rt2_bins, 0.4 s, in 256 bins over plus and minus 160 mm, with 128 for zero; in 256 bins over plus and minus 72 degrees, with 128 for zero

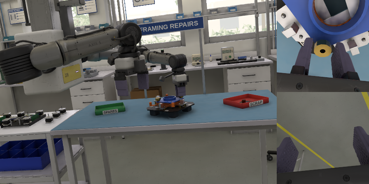R 470 -400 257, 0 0 -100, 47 88 0, 94. L 577 245 102, 0 0 -100, -35 94 0, 34. Base. Camera 679 -1313 412, -20 96 -18, 98 19 -12

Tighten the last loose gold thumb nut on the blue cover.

0 128 128 128 128 128 128 0 128 128 128 128 128 212 162 128 128 128
